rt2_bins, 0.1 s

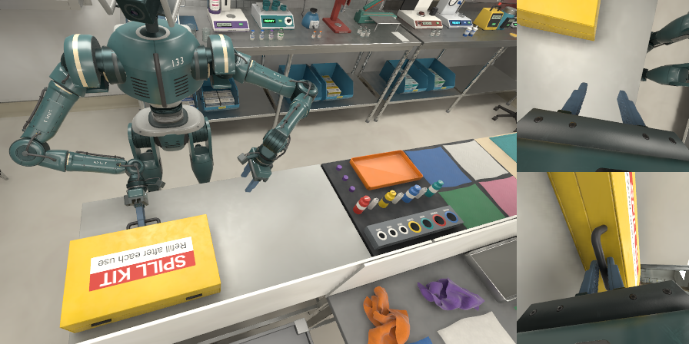R 439 -132 69, 91 2 -42, 42 1 91, 16. L 412 242 199, -2 -34 -94, -100 2 1, 56. Base. Camera 944 36 961, -58 26 -77, 27 96 13

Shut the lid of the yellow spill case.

0 127 128 129 128 128 128 199 128 128 128 128 128 128 126 128 128 128
